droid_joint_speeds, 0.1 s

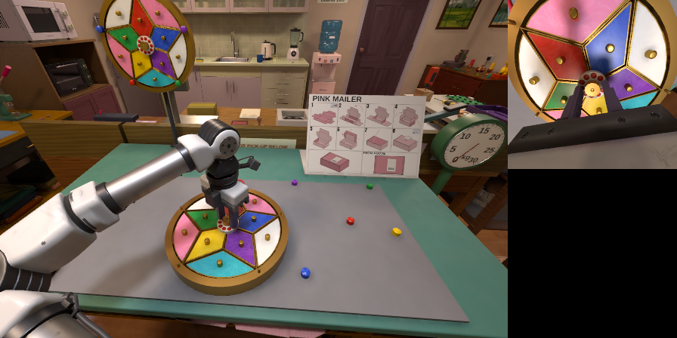R joints -76 98 71 121 73 102 168, 615 99 935, 0 0 -100, -58 -81 0, 35. Torso joints 533. Base. Head 4 35. Camera 258 6 1341, 82 6 -57, 7 -100 0

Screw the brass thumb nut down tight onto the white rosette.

[-0.01, 0.04, 0.02, 0.00, -0.02, -0.04, -0.33, 0.68, 0.000, 0.000, 0.000, 0.00, 0.00, 0.00]
